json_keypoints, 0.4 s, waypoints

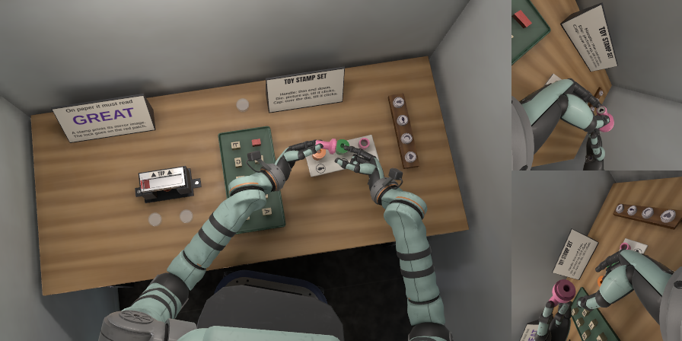R 503 -105 956, 30 95 -11, 66 -29 -69, 39, tips 13 4 105, 12 74 106, 6 37 62. L 508 -39 988, 46 -84 28, -56 -3 83, 6, tips 13 -24 104, 14 -49 105, 5 -38 53. Base. Camera 163 25 2205, 21 5 -98, 17 -99 -2
{"right": {"points": [467.2, -218.5, 968.7, 483.2, -96.2, 975.9, 522.2, -113.1, 935.2], "thumb": [12.8, 4.2, 104.6], "index": [12.5, 74.5, 105.7], "middle": [5.6, 36.7, 61.8]}, "left": {"points": [452.2, 61.7, 953.6, 500.4, -39.4, 998.5, 515.1, -38.7, 976.7], "thumb": [12.9, -24.4, 104.1], "index": [14.0, -48.9, 105.4], "middle": [5.4, -37.9, 53.0]}, "base": [0.0, 0.0, 0.000]}

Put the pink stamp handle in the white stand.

{"right": {"points": [444.1, -211.7, 947.6, 477.8, -99.1, 985.5, 513.0, -109.5, 939.9], "thumb": [12.1, 4.8, 104.5], "index": [12.5, 74.7, 105.7], "middle": [5.6, 36.7, 61.5]}, "left": {"points": [452.0, 62.4, 953.4, 501.9, -38.7, 995.6, 513.1, -38.2, 979.1], "thumb": [15.9, -39.4, 100.1], "index": [16.1, -35.6, 100.4], "middle": [5.4, -37.9, 52.9]}}
